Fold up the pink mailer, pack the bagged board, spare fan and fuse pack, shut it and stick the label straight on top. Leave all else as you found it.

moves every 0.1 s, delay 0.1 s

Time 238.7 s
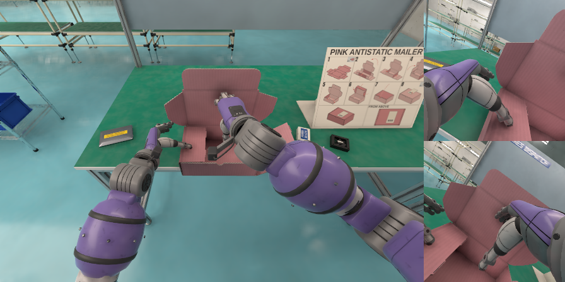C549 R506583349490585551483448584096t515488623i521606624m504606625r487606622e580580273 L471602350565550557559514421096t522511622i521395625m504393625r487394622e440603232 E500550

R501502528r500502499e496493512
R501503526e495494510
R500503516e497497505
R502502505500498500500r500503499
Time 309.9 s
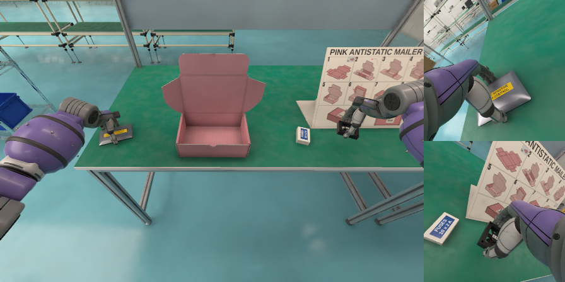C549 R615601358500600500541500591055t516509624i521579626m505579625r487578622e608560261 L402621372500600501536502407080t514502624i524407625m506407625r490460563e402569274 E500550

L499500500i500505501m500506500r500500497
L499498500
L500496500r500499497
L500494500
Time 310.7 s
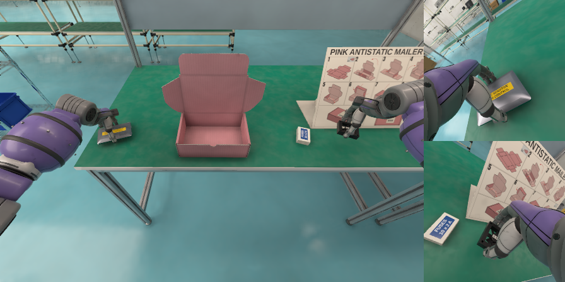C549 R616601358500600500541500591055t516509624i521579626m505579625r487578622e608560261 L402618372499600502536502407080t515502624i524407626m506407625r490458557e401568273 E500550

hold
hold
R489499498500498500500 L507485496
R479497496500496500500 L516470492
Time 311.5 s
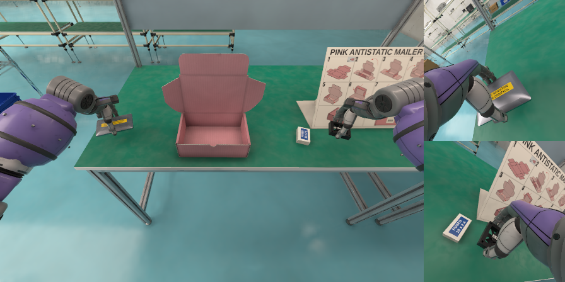C549 R605600356500600500535500594055t516509624i521579626m505579625r487578622e608561260 L411602368499600502535503406080t515502624i524407626m506407625r490458556e398566272 E500550

R462496493500493501500 L558490486499507499500e510505508
R462495493500493501500 L560496487499508499500e513507509
R462496494499493500500 L559499487499508500500e517509510
R461495494499493500500 L560499487500509500500e521510512
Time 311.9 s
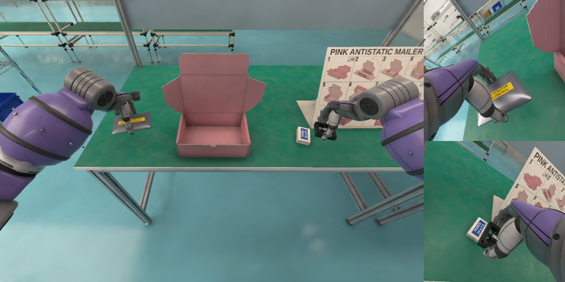C549 R590598354500600500525500597055t516509624i521579626m505579625r487578622e607563259 L433596362500600502526502404080t515502624i524407626m506407625r490458556e401567274 E500550

R462495494500493500500 L559499488500508500500e523509512
R462495493500492501500 L560500487500508499500
R463496493500492501500 L559499487499508499500
R463496494500493500500 L560500487499509500500
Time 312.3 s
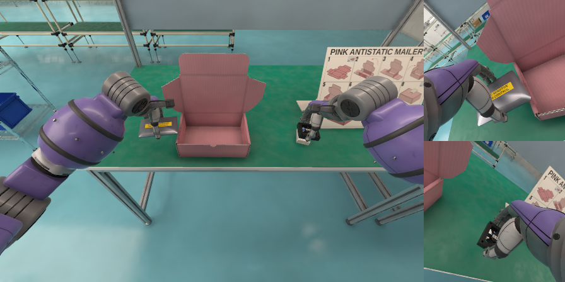C549 R575596351500600500515500599055t516509624i521579626m505579625r487578622e605565262 L457596357500600503515503401080t515502624i524407626m506407625r490458556e411571279 E500550

R465496495500494500500 L558499488500509500500
R469496495500494501500 L556500488500508500500
R473497495500495501500 L549500489500507500500e528502512
R477498496500495500500 L539499492500505500500
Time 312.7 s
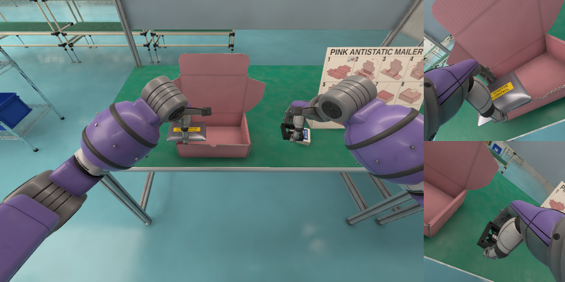C549 R560595349500600500506500600055t516509624i521579626m505579625r487578622e601568265 L481596351500600502503502400080t515502624i524407626m506407625r490458556e424575284 E500550

R486499498 L522499495500503499500
R494499499 L508500498
hold
hold
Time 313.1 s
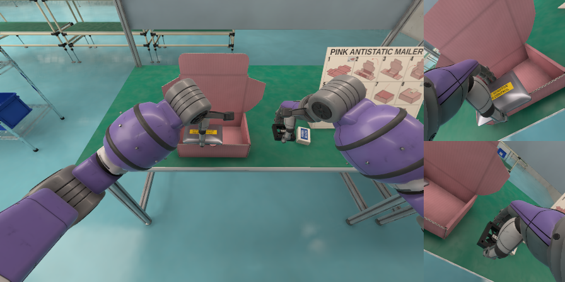C549 R554594348500600500502500600055t516509624i521579626m505579625r487578622e598569267 L492595349500600502498502400080t515502624i524407626m506407625r490458556e430575287 E500550

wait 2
R501500500 L500500500
R501499500
Rt500522497m499493498r501497499
hold
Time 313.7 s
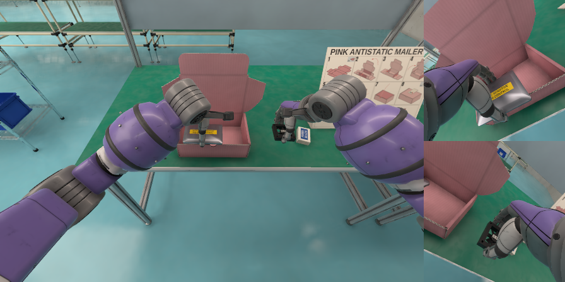C549 R554594348500600500502500600055t516509624i521579626m505579625r487578622e598569267 L492596349501600502498502400080t515502624i524407626m506407625r490458556e430575287 E500550

hold
L500503513
L501507526
L501513536
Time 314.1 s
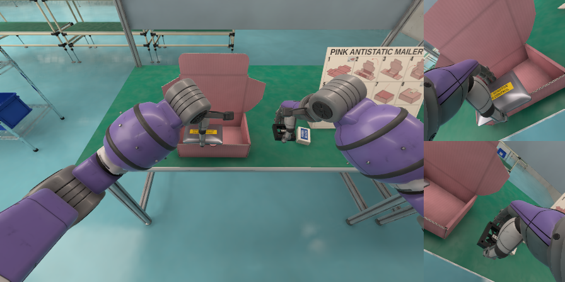C549 R554594348500600500502500600055t515509624i521579626m504579625r488578621e599569267 L492596350501600502498502400079t515502624i524407626m506407625r490458556e431575287 E500550

L501520536
L500531525
R500500500 L501538511
L500537502
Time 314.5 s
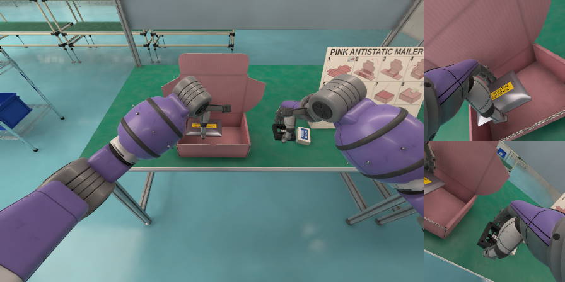C549 R554594348500600500502500600055t515509624i521579626m504579625r488578621e598569267 L492604363500600501498501400080t515502624i524407626m506407625r490458556e436573289 E500550

L501531500e500507493
L500522500
L500516500
L500512500
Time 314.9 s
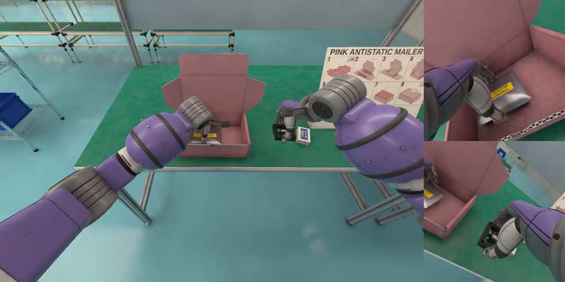C549 R554594348500600500502500600055t515509624i521579626m504579625r488578621e598569267 L492617364501600502498502400080t515502624i524407626m506407625r490458556e436577287 E500550

L500508500
L500504500
hold
hold
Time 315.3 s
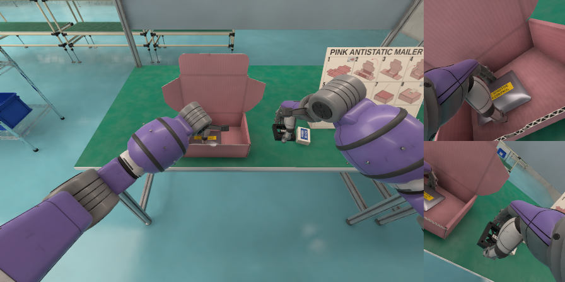C549 R554594348500600500502500600055t515509624i521579626m504579625r488578621e598569267 L492620364501600502498502400080t515502624i524407626m506407625r490458556e437578286 E500550

L500500500
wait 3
Lt500493501i500503500m500503500r500499500
Lt500499500i500501500m500501500r500499500
Lt500501500i500499500m500499500r500501500
Lt500502500i500498500m500498500r500501500
Lt500502500i500498500m500498500
Rt499522497i500487498m501494499r499498500 Lt500502500i500497500m500497500
Lt500506500i500495501m500492500r500501503
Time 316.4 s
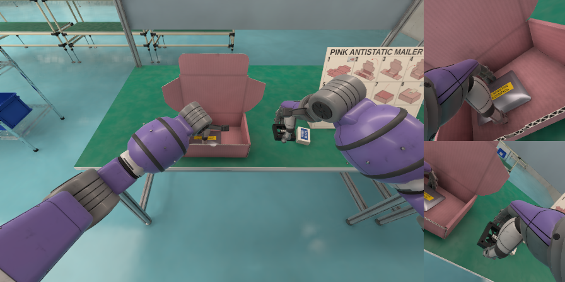C549 R554594348500600500502500600055t515509624i521579626m504579625r488578621e598569267 L492620364501600502498502400084t515504624i524405625m506405625r490458556e437578286 E500550

Lt500505500i500494500r500501505
Lr500501507
Lm500499500r500501506
Lt500499500i500497499r500501505
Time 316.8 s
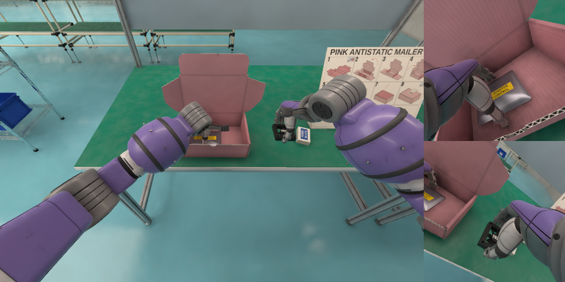C549 R554594348500600500502500600055t514509624i522579626m505579625r487579622e598569267 L492620364501600502498502400096t515510624i524401626m506398625r490459561e437578286 E500550

hold
hold
hold
L500494500
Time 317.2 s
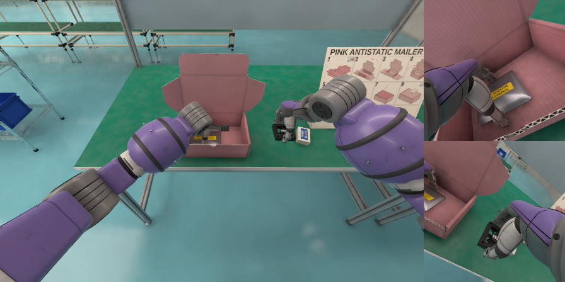C549 R554594348500600500502500600055t514509624i522579626m505579625r487579622e598569267 L492620364501600502498502400095t515509624i524401626m506398625r490460566e437578286 E500550

Rt502522497i499488498 L499486499500501501500
L499469499
L500454497
L500448487
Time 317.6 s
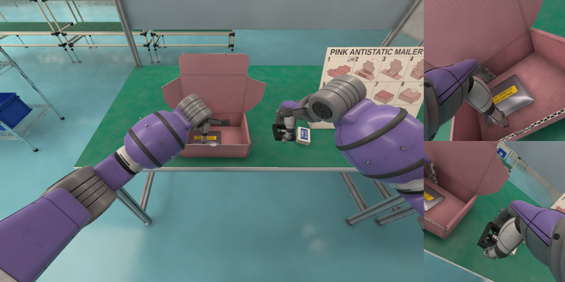C549 R554594348500600500502500600055t515509624i521579625m504579625r487579622e599569267 L492612364500600502497502400095t515509624i524401626m506398625r490460566e436576287 E500550

R498500500 L497451477e487490505
R486500500 L482463474
R471500500 L466472476
R457500500 L452482483
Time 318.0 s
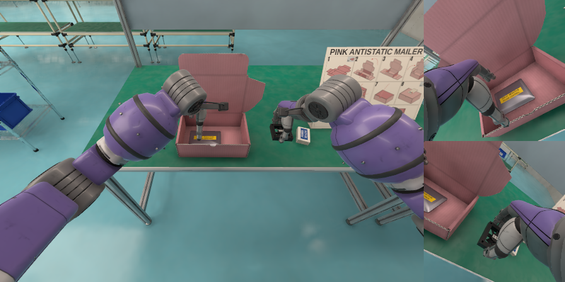C549 R551594348500600500502500600055t515509624i521579625m504579625r487578622e597570268 L487594356500600503497503400095t515509624i524401626m506398625r490460566e430572289 E500550

R451499500 L446487489
R449499501 L443489492
R449500501 L445490492e458489479
R450502505 L452491493
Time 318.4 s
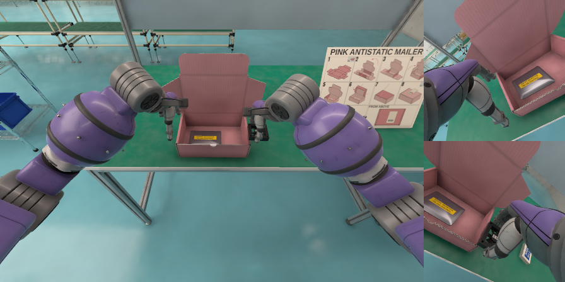C549 R531594348500600500502500600055t515509624i521579625m504579625r487578622e585574276 L466588351500600502497502400095t515509624i524401626m506398625r490460566e414571282 E500550

R455504511 L463493495
R471509526 L479496498
R489515537e481493515 L493498500
R499529534e489497507
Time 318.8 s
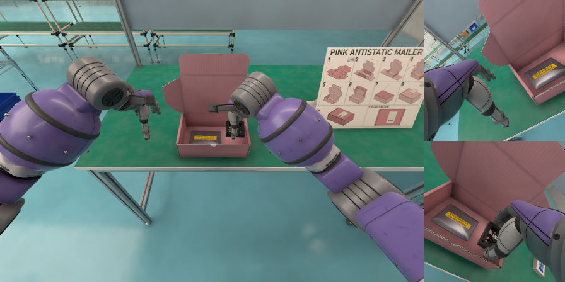C549 R516597356500600500502500600055t515509624i521579625m504579625r487578622e571575284 L453585349500600502497502400095t515509624i524401626m506398625r490460566e403567275 E500550

R501540522
R501542509
R501538502
R501528500
